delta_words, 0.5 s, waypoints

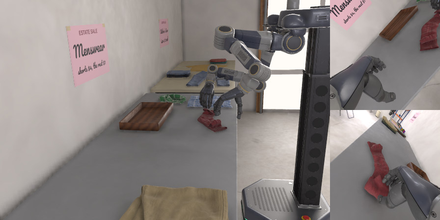R 250 542 1785, -5 99 -11, -40 -12 -91, 37, tips 15 21 124, 21 73 125, 4 73 125, -13 74 122, -27 75 109. L 261 424 1253, -7 100 4, 86 8 -50, 76, tips 15 -1 124, 21 -93 126, 4 -92 125, -13 -92 122, -27 -91 109. Base. Camera 1357, -2 30 95, 100 5 0

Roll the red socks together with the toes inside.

R right 4 down 35 away 3 cw 2t500501500i500500500m500500500r500500500l500500500 L right 0 close 1t500500500i500500500m500500500r500500500l499497499
